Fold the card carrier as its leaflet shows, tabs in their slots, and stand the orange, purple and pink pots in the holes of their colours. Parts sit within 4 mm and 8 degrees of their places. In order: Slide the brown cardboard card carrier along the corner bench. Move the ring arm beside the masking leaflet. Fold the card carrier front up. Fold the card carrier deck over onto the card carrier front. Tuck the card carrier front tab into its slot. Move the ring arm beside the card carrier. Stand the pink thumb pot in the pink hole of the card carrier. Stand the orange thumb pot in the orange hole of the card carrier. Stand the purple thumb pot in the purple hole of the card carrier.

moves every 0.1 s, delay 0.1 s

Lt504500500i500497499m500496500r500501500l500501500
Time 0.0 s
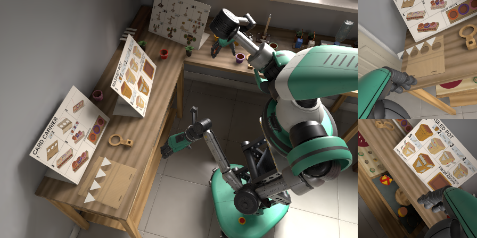C557 R560783541500600500401500484096t515488623i521606624m504606625r487607622l472604602e546692490 L498790397500600500599500516096t515512623i521394624m504394625r487393622l472396602e568774336

Lt522487500i502490496m500483495r500511501l500511506
Lt521478502i502492497m500481494r499519503l498516507
Lt515461501i502493497m501482493r497519502l496517506
Lt508458496i502493496m501482491r497519500l497517505
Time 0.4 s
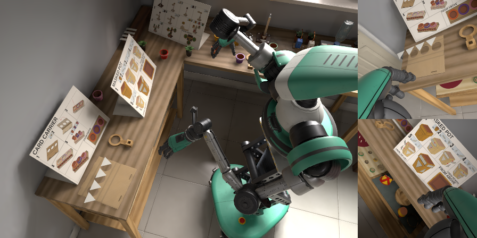C557 R560783541500600500401500484096t515488623i521606624m504606625r487607622l472604602e546692490 L498790397500600500599500516088t537481626i523385620m504371618r485413624l470416611e568774336

Lt504455488i501493496m500484491r499519499l499517503
Lt502458481i501493496m500488492r501518497l502517501
Lt498463474i501493495m500491494r502517496l504516500
Lt496471473i501493496m500494496r503517494l505515498
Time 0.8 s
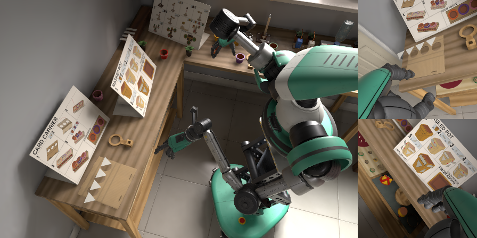C557 R560783541500600500401500484096t515488623i521606624m504606625r487607622l472604602e546692490 L498790397500600500599500516047t540428602i524378617m505354608r486437620l472438613e568774336

Lt496483480i500493495m500495496r502516493l506515497
Lt500493488i500493495m500495496r502515492l505515496
Lt509497491i500493495r502514491l504513496
Lt511497492i501493495m500496497r502513490l505508496
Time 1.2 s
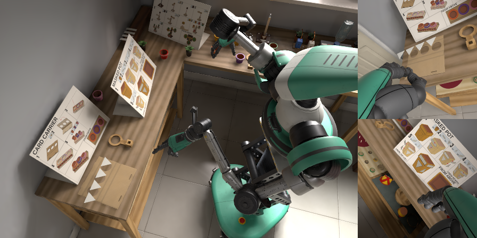C557 R560783541500600500401500484096t515488623i521606624m504606625r487607622l472604602e546692490 L498790397500600500599500516041t542416585i524373613m504349604r489455611l477454609e568774336

Lt510497492i501494495r502512489l503505497
Li501494495r502511488l502504497
Ri501500500r500489501l500498501 Li501494494r501510488l503504497
Ri502500500m501500500r500458494l502476507 Li501494494r501509487l503503497
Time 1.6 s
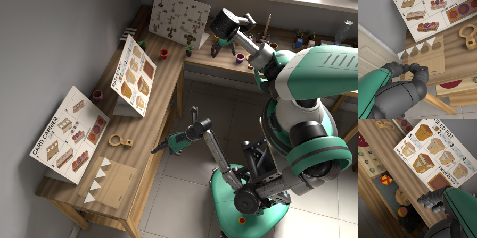C557 R560783541500600500401500484096t515488623i521606624m504606625r487604622l472604603e546692490 L498790397500600500599500516042t551413577i526366607m504347602r491469597l479463604e568774336

Ri502500500m502500500r502437467l506446496 Li500494494r501508487l503502497
Rm502500500r503451448l507440468 Li500494494r501505489l504502497
Rl505463455 Li500494494r500502492l506502496
Rl501490466 Li501496495r500500494l505498498
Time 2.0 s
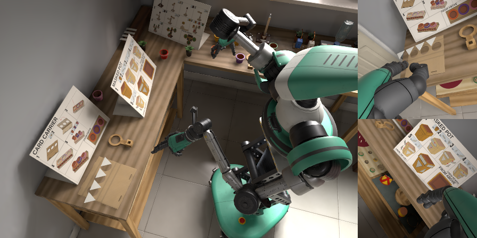C557 R560783541500600500401500484096t515488623i523606624m506606625r490540574l479538576e546692490 L498790397500600500599500516045t552413577i526361602m504347602r492477582l479469598e568774336

Rl500500486 Lr500499495l505498499
Rr500500498l500502495 Lr500498495l505498498
Rr500501496l500501497 Li500497497r500498495l505498498 B502501499
Li500496496r500498495 B506502496
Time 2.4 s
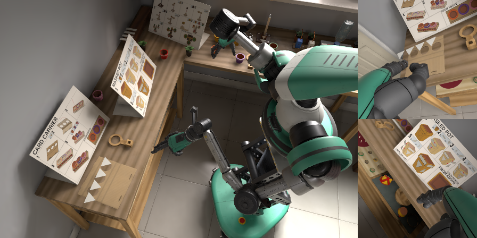C557 R560783541500600500401499484096t515488623i523606624m506606625r490540568l478539561e546692490 L497789397500600500599500516045t552413577i526359601m504347602r492474574l482472594e568774336

Li500497497r500498495l504498498 B511503491
Li500500499r500498495l504498498 B516505487
Lr499497496l504498498 B522508483
Li500501501r499497496l504498498 B528509480
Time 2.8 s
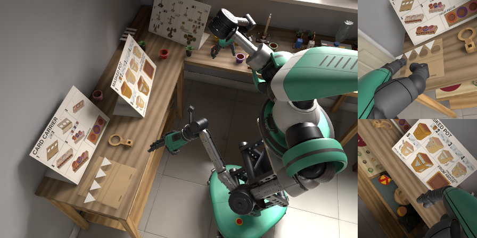C557 R559783540499600500401499488096t515488623i523606624m506606625r490541567l478539560e543692490 L491789398500600500599500512046t552413577i526359599m504347602r492472568l483472590e559774335

Lr499497496l504498498 B532510476
Lt499500499r500497496l504498497 B535511473
Lr500497496l504498497 B539512470
Lr500497496l503498497 B542513469
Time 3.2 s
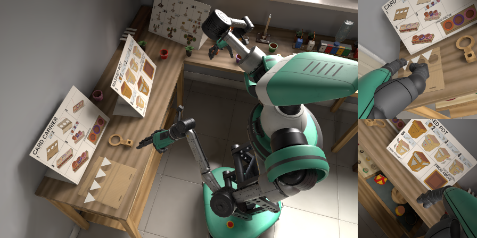C557 R556783537499600500400499496096t515488623i523606624m506606625r490541567l478539560e536692489 L477790401500600500600500505045t551413576i526359600m504347602r491467563l484473586e540774333

R499500500 Lt501500500r499496497l503498497 B544514467
Lr499496497l503498497 B545514466
Ll503499496 B545513466
Ll503499496 B544513467
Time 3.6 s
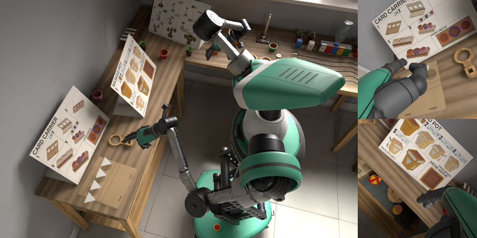C557 R550783534500600500400500507096t515488623i523606624m506606625r490541567l478539560e526692488 L457790407500600500600500494045t552413576i526359600m504347602r490462559l486473581e516774333

L501499501l502499496 B543513468
Ll502499496 B541513469
Ll502499496 B538512471
Ll502499496 B535511474
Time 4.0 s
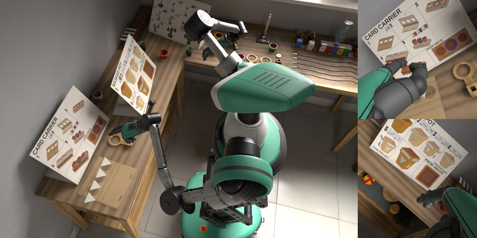C557 R547783532500600500401500514096t515488623i523606624m506606625r490541567l478539560e518692488 L444790413500600500599499486045t552413576i526359600m504347602r490462558l486472578e493774335

Ll502499496 B531510477
Ll502499496 B526508480
Ll502499496 B521507484
Ll502499496 B515505488
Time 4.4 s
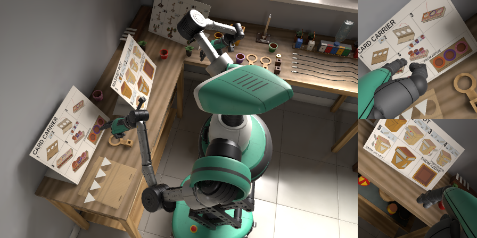C557 R543783531500600500402500520096t515488623i523606624m506606625r490541567l478539560e512692489 L433790418501600500598499480045t552413576i526359600m504347602r490461557l486472577e478774337

Ll502499495 B510503492
hold
hold
Ll502499495
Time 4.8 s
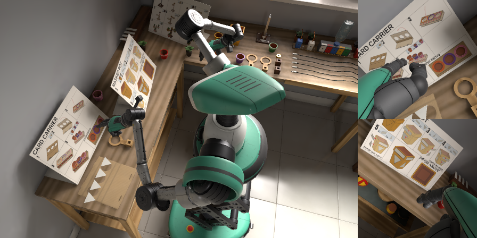C557 R543783531500600500402500522096t515488623i523606624m506606625r490541567l478539560e511692489 L432790420500600500598500479045t552413576i526359600m504347602r490461557l486471575e475774338

hold
hold
Ll501499495
hold
